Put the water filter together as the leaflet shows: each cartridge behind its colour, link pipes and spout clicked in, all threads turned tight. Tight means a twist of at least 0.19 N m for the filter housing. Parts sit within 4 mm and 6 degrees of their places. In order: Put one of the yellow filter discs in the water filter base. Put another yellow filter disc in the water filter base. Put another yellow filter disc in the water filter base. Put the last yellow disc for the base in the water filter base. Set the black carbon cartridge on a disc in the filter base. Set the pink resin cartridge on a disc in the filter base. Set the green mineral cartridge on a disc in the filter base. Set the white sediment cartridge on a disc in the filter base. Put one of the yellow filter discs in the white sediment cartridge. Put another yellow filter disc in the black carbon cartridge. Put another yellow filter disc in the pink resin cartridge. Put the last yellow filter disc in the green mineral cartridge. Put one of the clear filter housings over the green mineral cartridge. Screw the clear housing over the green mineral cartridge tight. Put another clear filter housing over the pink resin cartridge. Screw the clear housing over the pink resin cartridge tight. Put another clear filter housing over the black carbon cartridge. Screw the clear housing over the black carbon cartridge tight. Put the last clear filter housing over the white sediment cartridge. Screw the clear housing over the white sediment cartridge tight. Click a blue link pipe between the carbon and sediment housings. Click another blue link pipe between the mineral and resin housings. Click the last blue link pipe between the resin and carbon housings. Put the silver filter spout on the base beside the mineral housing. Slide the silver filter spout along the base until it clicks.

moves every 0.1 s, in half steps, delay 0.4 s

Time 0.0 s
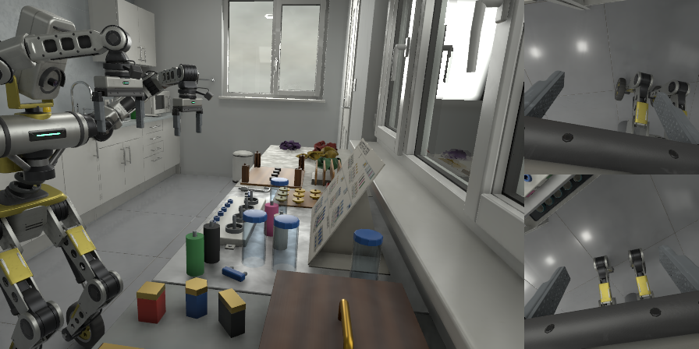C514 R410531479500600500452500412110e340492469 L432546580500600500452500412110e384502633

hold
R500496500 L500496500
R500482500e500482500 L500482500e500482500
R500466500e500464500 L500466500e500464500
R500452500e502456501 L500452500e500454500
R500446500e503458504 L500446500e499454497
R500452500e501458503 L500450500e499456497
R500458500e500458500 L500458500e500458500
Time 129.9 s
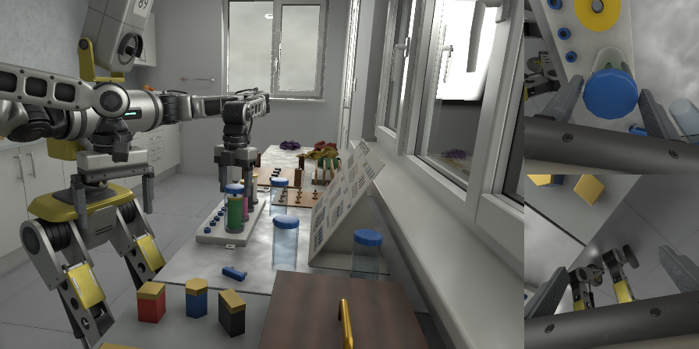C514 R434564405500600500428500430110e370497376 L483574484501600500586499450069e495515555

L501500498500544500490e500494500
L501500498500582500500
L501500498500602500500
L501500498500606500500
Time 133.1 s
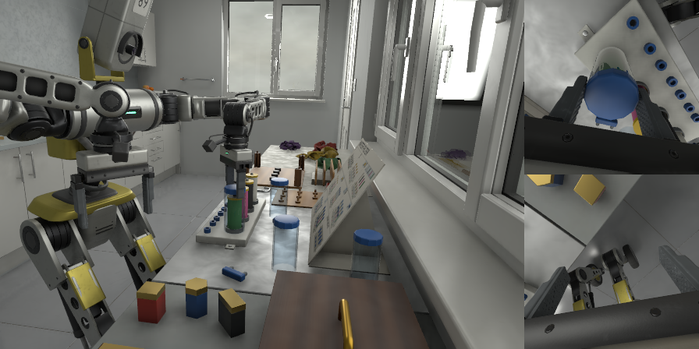C514 R434564406500600500428500430110e370497376 L483574484500600501452499588059e495518555

L499496502
L500482500
L500466500
L500458500
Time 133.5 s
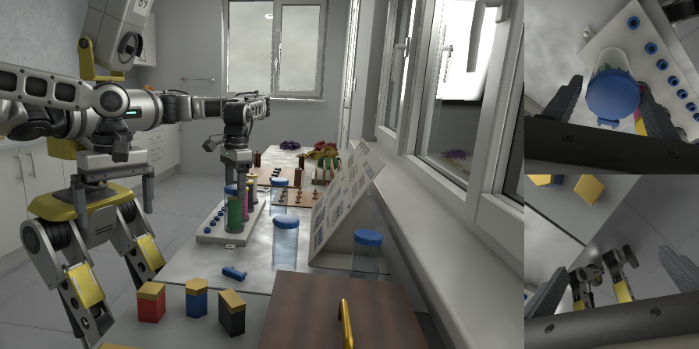C514 R434564405500600500428500430110e370497376 L483574484500600500453500588069e495518555

L500458500500492500500
L500472500500456500500e497480496
L500490500500418500500e498486499
L500500500500398500500e498488499
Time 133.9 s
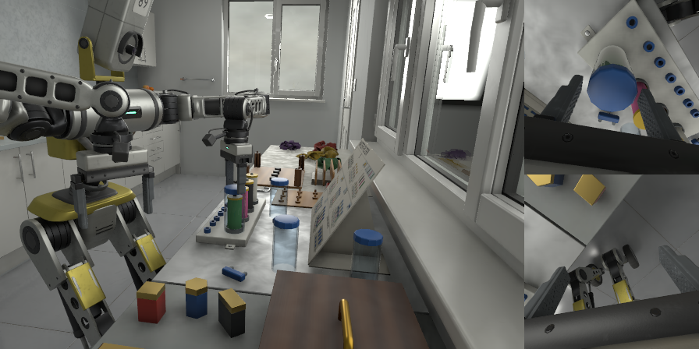C514 R435564405500600500428500430110e370497376 L483570484500600500453500589069e495516556

L500502500500394500500
L500500500500394500500
L500500500500394500500
L500500500500394500500
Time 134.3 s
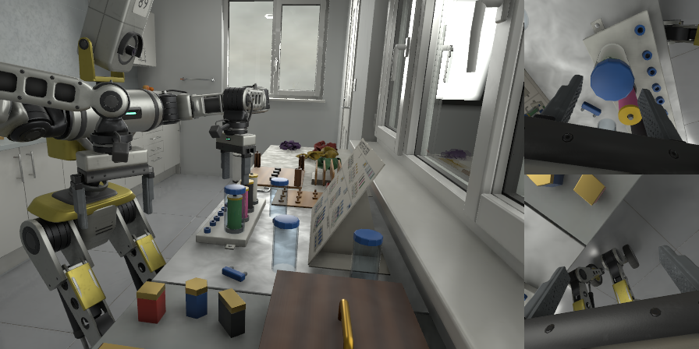C514 R435564405500600500428500430110e370497376 L483565484501600500416501555069e495512555

L505500496497400501500e498490499
L522498471497430501500
L543496443500458500511
L552500430502470501500
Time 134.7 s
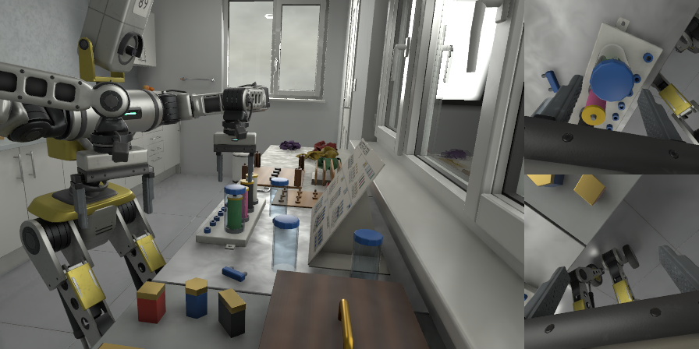C514 R435564405500600500428500430110e370497376 L483565484501600500402501480069e495511555

L552502430500470500500
L549502435498468499500
L546500438498466499500
L545500440498466499500
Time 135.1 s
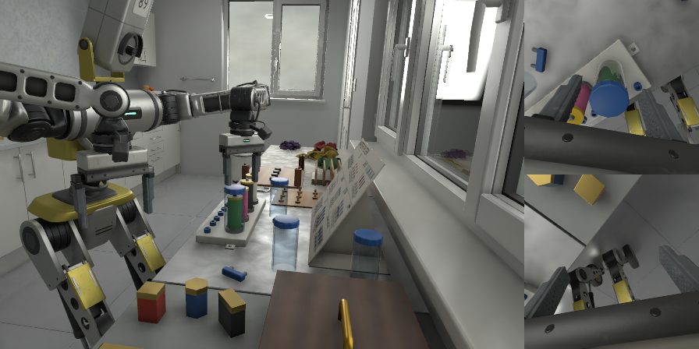C514 R435564405500600500428500430110e370497376 L490564476501600500416501445080e495510550

L546500438498466499500e488496435
L548502437498466499500
L550500434498468499500
L549504435500472500500
